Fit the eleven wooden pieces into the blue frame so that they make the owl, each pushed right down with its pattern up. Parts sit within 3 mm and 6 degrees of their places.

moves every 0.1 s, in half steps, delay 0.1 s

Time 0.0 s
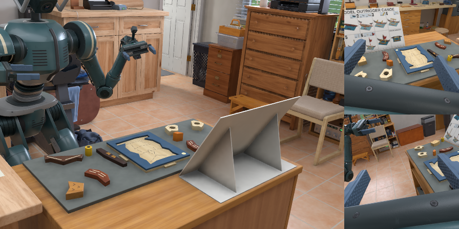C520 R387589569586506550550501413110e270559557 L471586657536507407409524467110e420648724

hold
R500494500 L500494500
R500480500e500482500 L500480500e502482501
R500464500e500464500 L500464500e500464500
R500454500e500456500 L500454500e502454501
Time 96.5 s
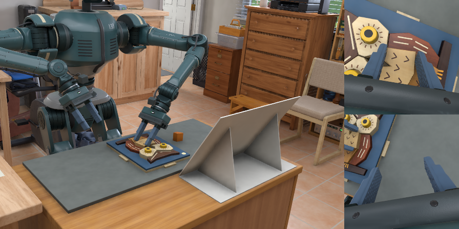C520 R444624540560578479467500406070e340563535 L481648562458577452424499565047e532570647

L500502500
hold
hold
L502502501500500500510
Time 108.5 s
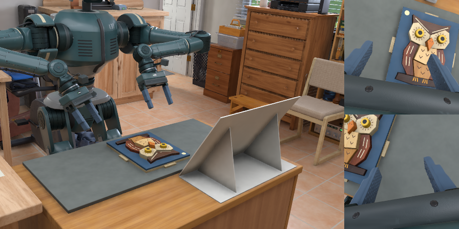C520 R444624540560578479467500406070e340562535 L497619586539581457427498432089e535566655

hold
hold
hold
hold
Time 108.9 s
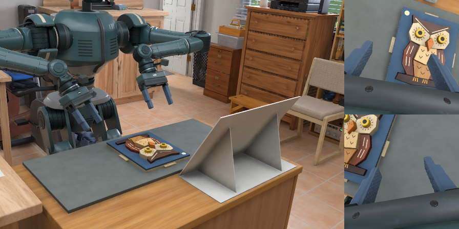C520 R444624540560578479467500406070e340562535 L497619586539581457427498432089e535566655

hold
hold
hold
hold
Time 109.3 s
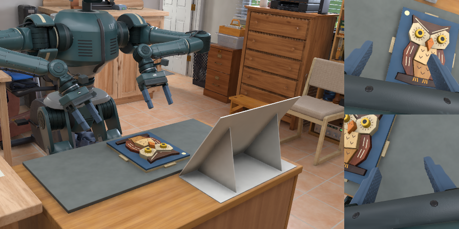C520 R444624540560578479467500406070e340562535 L497619586539581457427498432089e535566655

done
